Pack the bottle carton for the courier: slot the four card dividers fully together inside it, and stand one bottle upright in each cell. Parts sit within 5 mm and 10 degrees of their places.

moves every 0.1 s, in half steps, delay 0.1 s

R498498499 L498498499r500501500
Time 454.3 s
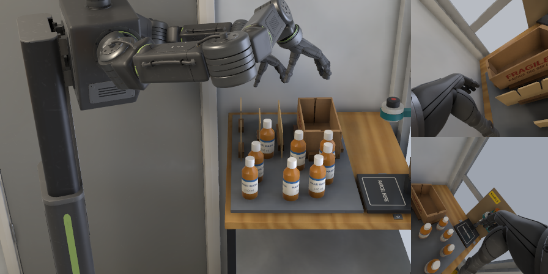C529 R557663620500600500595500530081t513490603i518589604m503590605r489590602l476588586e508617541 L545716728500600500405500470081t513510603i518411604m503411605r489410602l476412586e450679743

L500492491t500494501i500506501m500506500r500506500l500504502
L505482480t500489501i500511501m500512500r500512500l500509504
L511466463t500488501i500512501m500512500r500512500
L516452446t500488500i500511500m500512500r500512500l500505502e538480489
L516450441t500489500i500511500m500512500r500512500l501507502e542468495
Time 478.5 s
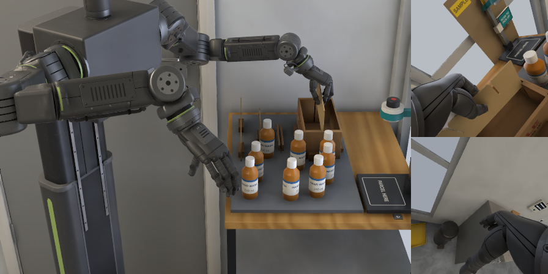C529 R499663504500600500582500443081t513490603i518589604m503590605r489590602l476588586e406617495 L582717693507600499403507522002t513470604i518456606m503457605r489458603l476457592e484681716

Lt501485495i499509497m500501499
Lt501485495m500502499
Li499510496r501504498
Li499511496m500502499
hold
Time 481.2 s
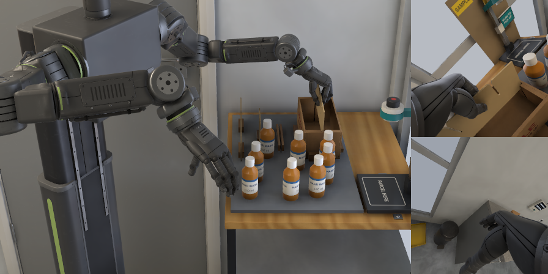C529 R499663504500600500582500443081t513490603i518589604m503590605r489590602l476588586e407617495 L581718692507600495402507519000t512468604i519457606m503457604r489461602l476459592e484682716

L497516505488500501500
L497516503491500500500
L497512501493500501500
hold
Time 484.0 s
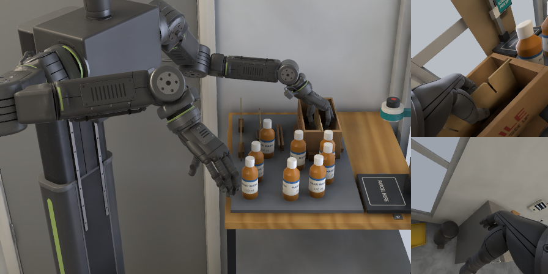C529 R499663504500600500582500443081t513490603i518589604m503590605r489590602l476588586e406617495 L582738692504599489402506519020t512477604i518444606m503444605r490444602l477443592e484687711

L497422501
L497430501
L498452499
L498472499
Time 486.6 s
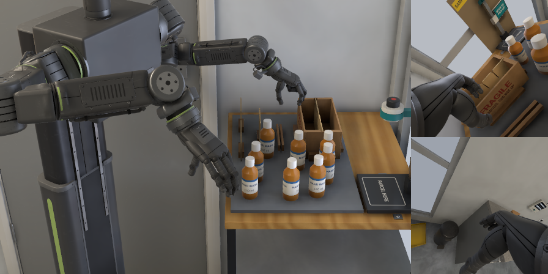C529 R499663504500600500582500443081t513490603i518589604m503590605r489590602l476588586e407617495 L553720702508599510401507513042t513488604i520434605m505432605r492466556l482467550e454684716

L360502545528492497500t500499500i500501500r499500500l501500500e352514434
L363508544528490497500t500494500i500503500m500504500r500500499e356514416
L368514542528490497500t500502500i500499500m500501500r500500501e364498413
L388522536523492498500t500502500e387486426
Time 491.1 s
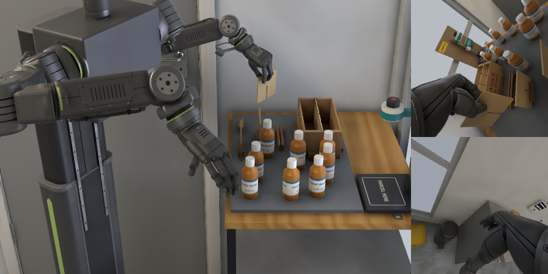C529 R499663504500600500582500443081t513490603i518589604m503590605r489590602l476588586e407617495 L542706713524596518430504571000t512467604i519456605m504456605r492465547l482465542e445680717

L572490498497548503500i499508497r499499500e599468544
L572494498497548501500e600468535
L572496496497548501500e605472526
L572498496497550501500e607458525
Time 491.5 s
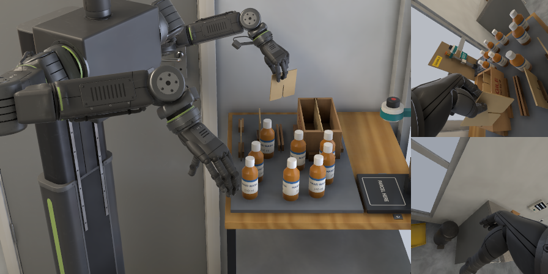C529 R499663504500600500582500443081t513490603i518589604m503590605r489590602l476588586e407617495 L554705712526596509452505588000t512467604i520457605m505456605r491464547l482465542e461675723

L572498496497550503500e611448523
L572500496497550503500e617436519
L572502496497550501500e619434509
L572502496497550501500e624428498
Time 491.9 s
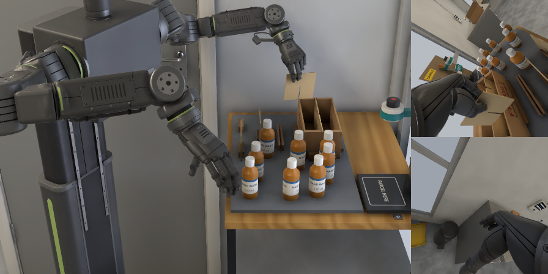C529 R499663504500600500582500443081t513490603i518589604m503590605r489590602l476588586e407617495 L565705711525597500475506597000t512467604i520457605m505456605r491464547l482465542e475668726

L567506498499546502500e625426487
L559510496499542502500e618426478
L544508500500530500500e592440477
L523504502501518498500
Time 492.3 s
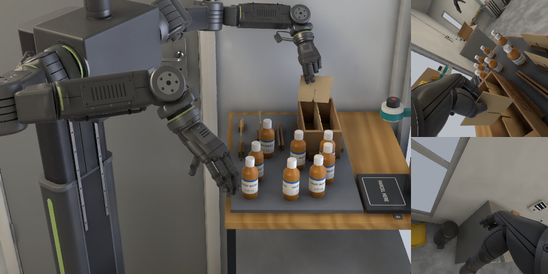C529 R499663504500600500582500443081t513490603i518589604m503590605r489590602l476588586e406617495 L576707710523597492502508600000t512467604i520457605m505456605r491464547l482465542e495657724

hold
L499498502
hold
hold
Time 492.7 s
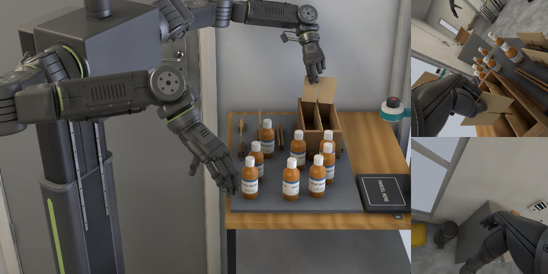C529 R499662504500600500582500443081t513490603i518589604m503590605r489590602l476588586e406617495 L578707711523597491507508599000t512467604i520457605m505456605r491464547l482465542e502652722

L497504497499494502500
L496510494499490502500
L496516494
L497518497501494503500
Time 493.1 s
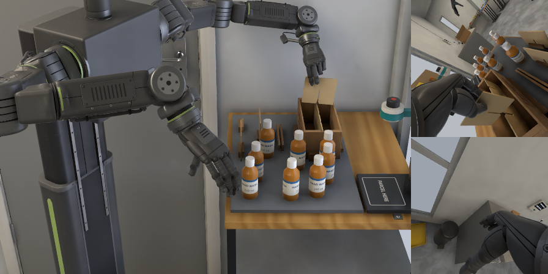C529 R499663504500600500582500443081t513490603i518589604m503590605r489590602l476588586e406617495 L578709710522597492503508600000t512467604i520457605m505456605r491464547l482465542e501653723

L503514497
L510510498500500500500
L504512500500500496500
L496518500499500488500
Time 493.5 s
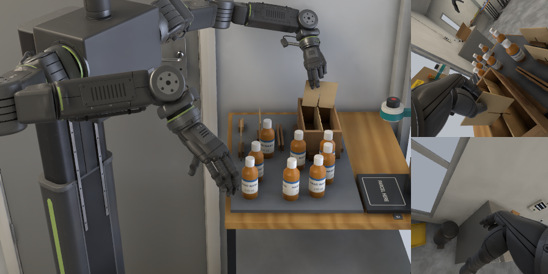C529 R499663504500600500582500443081t513490603i518589604m503590605r489590602l476588586e406617495 L579711710522597492502508600000t512467604i520457605m505456605r491464547l482465542e503653722

L485522500499500484500
L478520501499500482500
L481516502500500485500
hold
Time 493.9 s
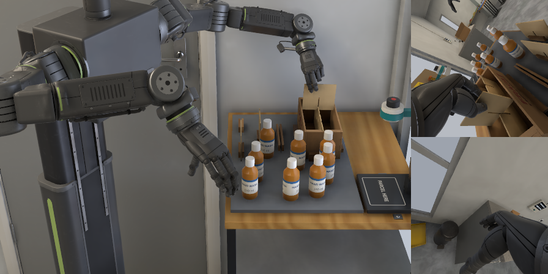C529 R499662504500600500582500443081t513490603i518589604m503590605r489590602l476588586e406617495 L577715710530595492503508600000t512467604i520457605m505456605r491464547l482465542e497657723

hold
hold
hold
Lt502485494i497508497m500505498
L498510499499500502500t502483493i497509496m500506497
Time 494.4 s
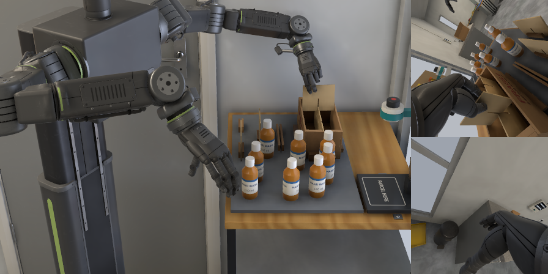C529 R499663504500600500582500443081t513490603i518589604m503590605r489590602l476588586e407617495 L577715710532594492503508600000t512467604i520457605m505456605r491464547l482465542e496658724

L501526498501500503500t502482493i497510496
L503548499500500504500m500507497
L503568499e526514481
L502580501
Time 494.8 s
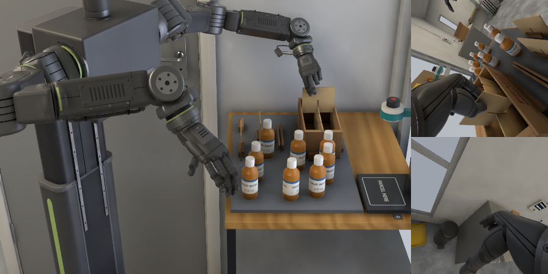C529 R498663504500600500582500443081t513490603i518589604m503590605r489590602l476588586e407617495 L577719710531595492503508600000t512467604i519457606m505456605r491464547l482465542e499659722

L502584501
L499574502
L500560500
L498542499t501491497i499506498m500504498
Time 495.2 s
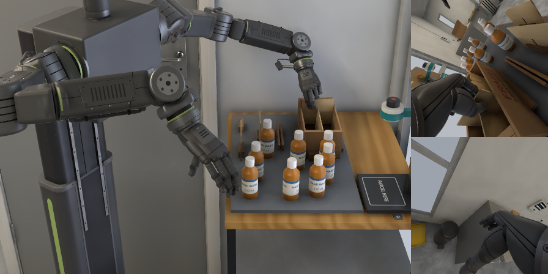C529 R499663504500600500582500443081t513490603i518589604m503590605r489590602l476588586e407617495 L577730710530595492503508600000t512466604i519456606m506456605r491464547l482465542e502663719

L498526499t500501500i500501500m500501500
Li500499500m500499500
Lt500501500i500498500m500498500
Lt500501500i500495501m500497500
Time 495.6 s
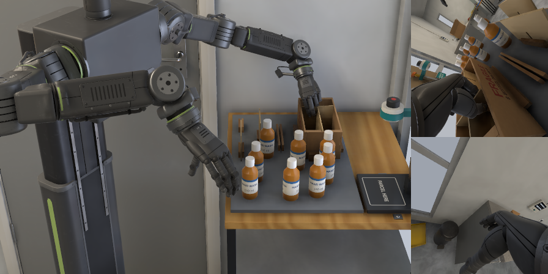C529 R499663504500600500582500443081t513490603i518589604m503590605r489590602l476588586e406617495 L577736710530595492503508600001t512469605i520455606m506455605r491464547l482465542e503667716

Lt500502500i500497500m500497500
Lt500509500i500489500m500491500r500500501l500502502
Li500490500r500502505l500502505
Lt500505500i500494499r500501504l500501503
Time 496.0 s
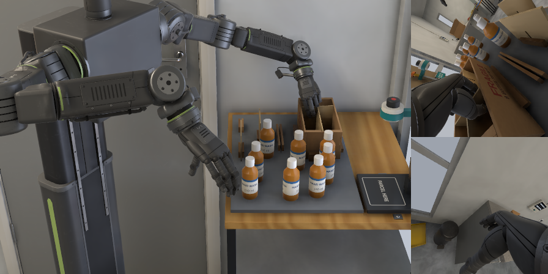C529 R499663504500600500582500443081t513490603i518589604m503590605r489590602l476588586e406617495 L577736710530595492503508600008t512472605i520451606m506451605r491464547l482465543e503667716

Ll500499504
Lr500500502l501500503
Ll501501503
L496496498r500500502l501501502
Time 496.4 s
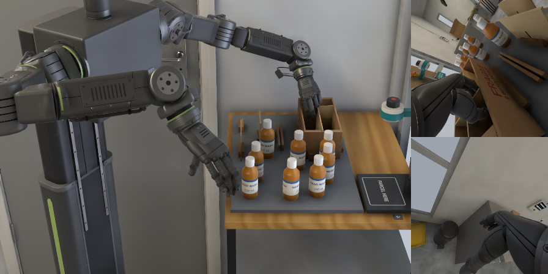C529 R499663504500600500582500443081t513490603i518589604m503590605r489590602l476588586e406617495 L577736710530595492503508600019t512477605i520445605m506445605r491465552l481466548e503667716

Lr500500502
hold
hold
L497478501r500500501
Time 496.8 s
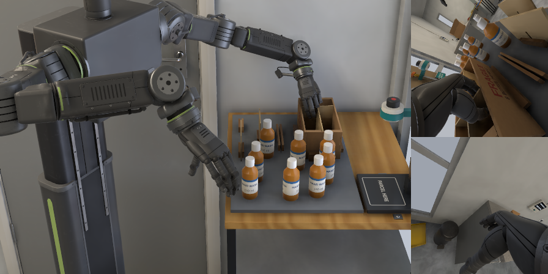C529 R499663504500600500582500443081t513490603i518589604m503590605r489590602l476588586e406617495 L577736709530595492503508600019t512477605i520445605m506445605r491466554l482467550e503667717

L497456501500498500500
L492440498500490500500
L485438493500480500500
L474448486501466498500
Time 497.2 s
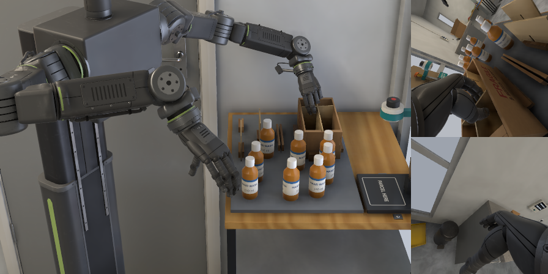C529 R499663504500600500582500443081t513490603i518589604m503590605r489590602l476588586e406617495 L577731710530595492501508600019t512477605i520445605m506445605r491466555l482467550e501664719

L464460483501456498500e405496540
L454472481501452498500e387518529
L449480481501450498500e389532517
L446486479501448498500e393538508
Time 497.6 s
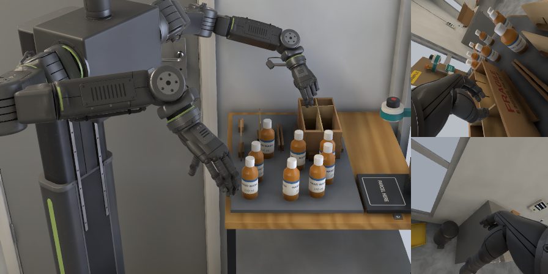C529 R499663504500600500582500443081t513490603i518589604m503590605r489590602l476588586e406617495 L573724707531595500480507598019t512477605i520445605m506445605r491466555l482467550e487661726

L446492479501448498500e397540499
L445494477501448498500e403544490
L447496477501450498500e408550480
L447498477501450498500e411560468
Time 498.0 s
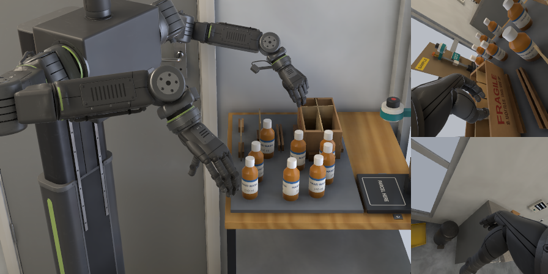C529 R499663504500600500582500443081t513490603i518589604m503590605r489590602l476588586e407617495 L563723704530595511450506586019t512477605i520445605m506445605r491466555l482467550e466669726

L447500477501448498500e414574452
L447500477501448498500e418582438
L447500477501448498500e425576434
L448500478501448498500
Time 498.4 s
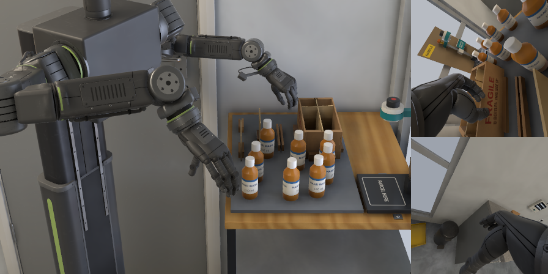C529 R499663504500600500582500443081t513490603i518589604m503590605r489590602l476588586e407617495 L554723701527594520427506568019t512477605i520445605m506445605r491466555l482467550e453682717

L447500480501448498500
L447502480501448498500
L447502480501448498500
L447504480501448498500e452540432
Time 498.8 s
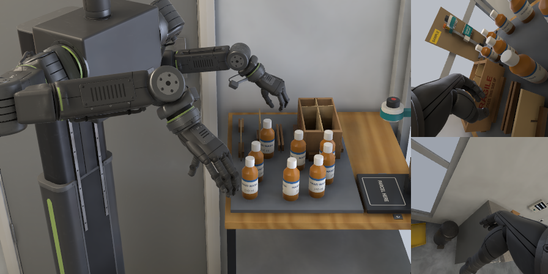C529 R499663504500600500582500443081t513490603i518589604m503590605r489590602l476588586e407617495 L546723697521594527411507544019t512477605i520445605m506445605r491466555l482467550e443691706

L447506480503450499500e458524448
L451508482503452499500e465514462
L458510485501456498500e471510467
L472508489500470500500e482508476
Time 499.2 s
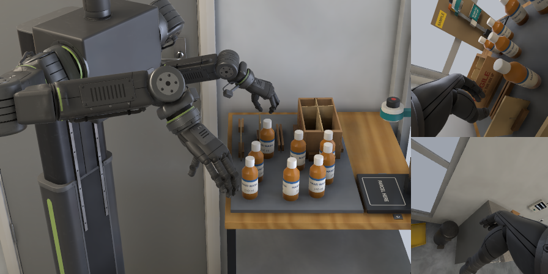C529 R499663504500600500582500443081t513490603i518589604m503590605r489590602l476588586e407617495 L538724694514594533402507521019t512477605i520445605m506445605r491466555l482467550e437694699

L485504495500484500500e492504488
hold
hold
L499500502
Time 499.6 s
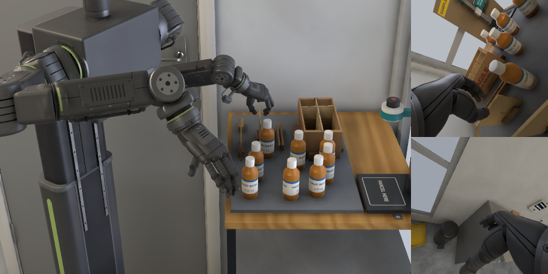C529 R499663504500600500582500443081t513490603i518589604m503590605r489590602l476588586e407617495 L535725693510593534401507508019t512477605i520445605m506445605r491466555l482467550e435695696

hold
hold
L499500502
L501502503
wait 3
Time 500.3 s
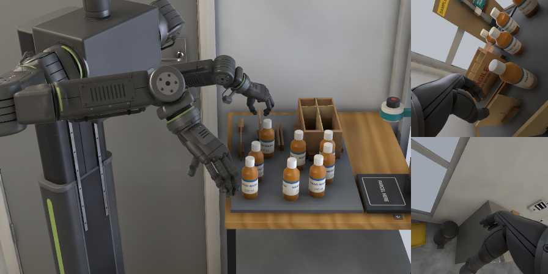C529 R499663504500600500582500443081t513490603i518589604m503590605r489590602l476588586e407617495 L535725693509593534401507508019t512477605i520445605m506445605r491466555l482467550e435695696

hold
L498512504e498496504
L498524504e498492508
L499542502e500488515
L499550502t500497500i500503500m499503500e502486521
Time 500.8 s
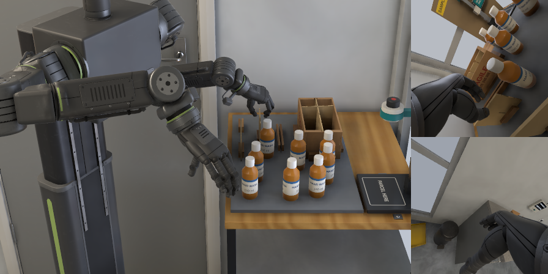C529 R499663504500600500582500443081t513490603i518589604m503590605r489590602l476588586e407617495 L535729693509593534401507508019t512477605i520445605m506445605r491466555l482467550e435694697

L499544502t500494500i500505500m499505500e503486521
L499532502i500505500m500505500e502488519
L499516502498500499500t500495500i500505500m500505500e503492512
Lt500495500i500505500m500505500
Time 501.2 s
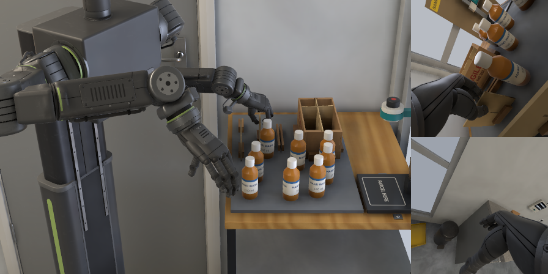C529 R499663504500600500582500443081t513490603i518589604m503590605r489590602l476588586e407617495 L535735694509593534401507508008t512471605i520450605m505450605r491466555l482467550e436693700

Lt500495500i500505500m500505500
Lt500495500i500506500m500505500
Li500504500m500502500
Lt501493497i499503498m500503498
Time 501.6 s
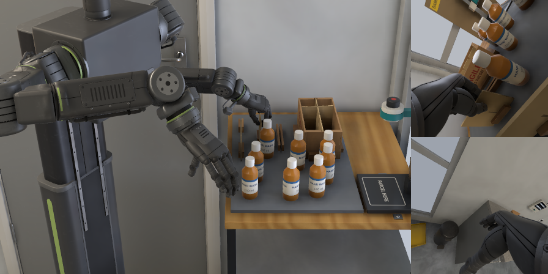C529 R499663504500600500582500443081t513490603i518589604m503590605r489590602l476588586e407617495 L535735694510594534401507508000t512468605i520455606m505455606r491466555l482467550e436692700

L497490501t502487495i498504497m500505497r500500498l500500498
L497472501t502484493i498506497m499506496l501500498
L497450501500502500500t502486494r500500498
L499432502500508500500t502486494i499508497m499507496r500500498l501500498
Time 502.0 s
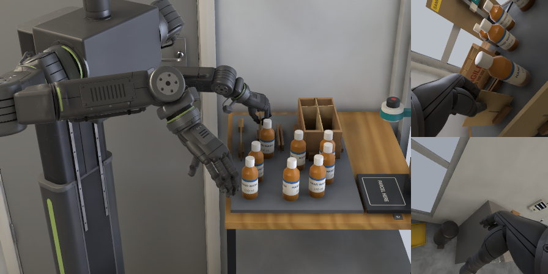C529 R499663504500600500582500443081t513490603i518589604m503590605r489590602l476588586e407617495 L535732694510594534401507508000t512465604i519454605m505455605r491466553l483467548e436691702

L499426502499518502500r500500498
L501430503499530502500r500500498l500500498e507452552
L508436502497540503500e507458543
L513440501497548503500r500500498l500500498e509468533
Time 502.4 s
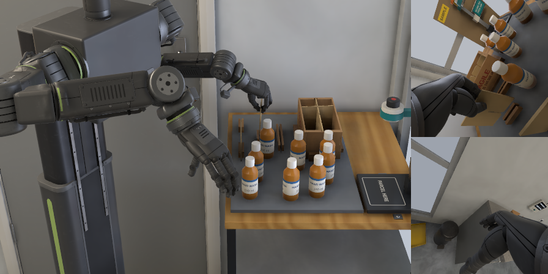C529 R499663504500600500582500443081t513490603i518589604m503590605r489590602l476588586e407617495 L536720694513594532402506521000t513466604i520455605m505455605r492466551l482467546e437685709

L521442503497550503500e519478526
L526446505497550501500e528488524
L534452507497550501500r500499498l500499499e541498521
L541458508497550501500e554502521
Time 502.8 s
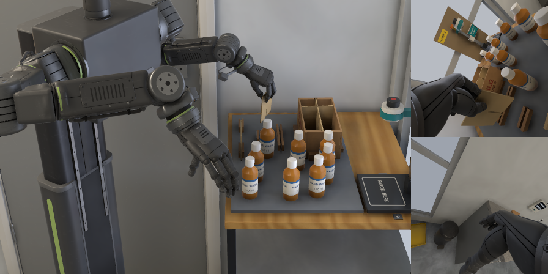C529 R499663504500600500582500443081t513490603i518589604m503590605r489590602l476588586e407617495 L540711694520595526412505547000t513466604i520455605m505455605r492466549l482467544e441682713

L547464508497550503500e563494527
L551470508497550503500e571490528
L554476507497550503500t501486495r500499499l500499499e574484530
L555482506497550501500
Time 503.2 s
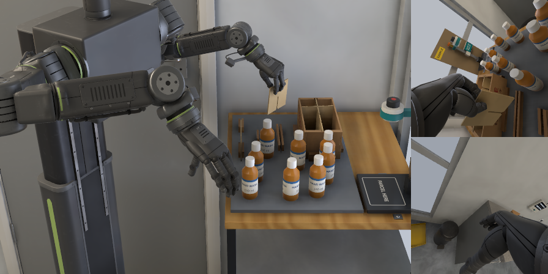C529 R499663504500600500582500443081t513490603i518589604m503590605r489590602l476588586e407617495 L548706695524595518429505570000t512466604i520455605m505455605r492465548l482466544e452681718

L557486506497548501500
L557490506497548501500
L558494509497548501500
L558496509498550504500
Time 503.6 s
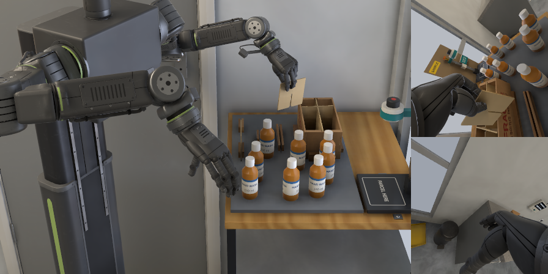C529 R499663504500600500582500443081t513490603i518589604m503590605r489590602l476588586e407617495 L558705696527596509451506587000t512466604i520455605m505455605r492464547l482465543e465677722

L558498509499550502500e593454519
L558500507498550504500e595442518
L558500507497550503500e596430516
L558502507497550503500e601432505
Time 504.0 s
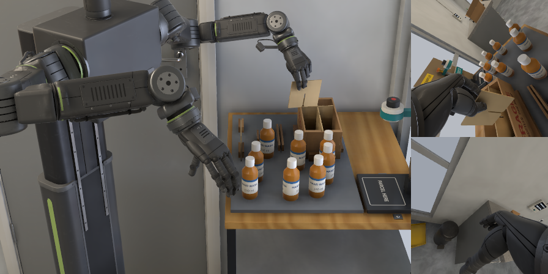C529 R499663504500600500582500443081t513490603i518589604m503590605r489590602l476588586e407617495 L567705696526597501474506596000t512466604i520455605m505455605r492464547l482465543e477672724

L554506507497548501500e603430497
L548510505497544501500e598432488
L535510505500534500500e577442487
L520506505
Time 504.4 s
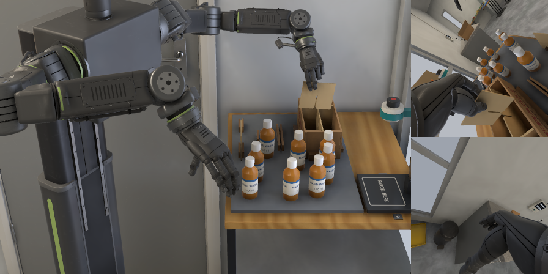C529 R499663504500600500582500443081t513490603i518589604m503590605r489590602l476588586e406617495 L577707697523597492503508600000t512466604i520455605m505455605r492464547l482465543e497658723

hold
hold
hold
L496498498500500500500
